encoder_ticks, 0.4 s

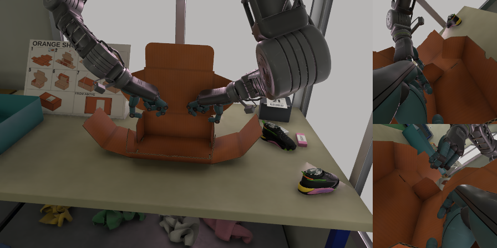R joints 2 39 -59 104 84 -63 -119, 155 -36 93, -2 44 -90, -79 54 28, 24, tips 17 20 106, 16 74 108, 6 44 74, -10 40 66. L joints -44 24 -72 106 -85 -64 69, -17 -6 118, 21 16 -97, -88 46 -11, 25, tips 17 -19 106, 16 -75 108, 6 -44 74, -9 -40 67. Torso joints 577. Base. Camera -333 -773 495, 45 78 -43, 87 -49 4
2071,2495,1379,3232,3001,1333,695,24,17,20,106,16,74,108,6,44,74,-10,40,66,1544,2319,1226,3255,1081,1316,2834,25,17,-19,106,16,-75,108,6,-44,74,-9,-40,67,577,0,0,2048

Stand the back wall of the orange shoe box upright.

2073,2487,1380,3215,3010,1331,683,27,18,17,107,16,74,108,6,44,74,-9,39,67,1501,2214,1158,3090,945,1210,2792,25,17,-19,106,16,-75,108,6,-44,74,-10,-39,66,576,0,0,2048
